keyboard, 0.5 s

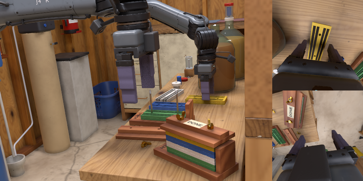R -10 169 609, 0 100 0, -37 0 -93, 94. L 241 358 1132, 0 100 0, -41 0 -91, 72. Base. Camera 1111, -3 27 96, 99 10 0

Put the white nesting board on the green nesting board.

L> a70 r76 w58 q44
